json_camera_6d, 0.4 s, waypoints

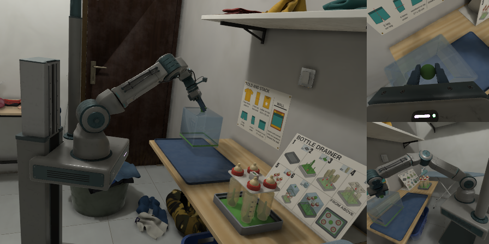R 119 -77 1632, 50 85 17, -13 27 -95, 35. Base. Camera 625, 12 -95 -29
{"arm": {"position": [0.119, -0.077, 1.632], "rotation": [0.857, -0.456, -0.243, -0.127, 0.270, -0.954], "gripper": 0.035}, "base": [0.000, 0.000, 0.000]}

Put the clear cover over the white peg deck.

{"arm": {"position": [0.154, -0.095, 1.483], "rotation": [0.856, -0.456, -0.244, -0.128, 0.270, -0.954], "gripper": 0.000}, "base": [0.000, 0.000, -0.001]}
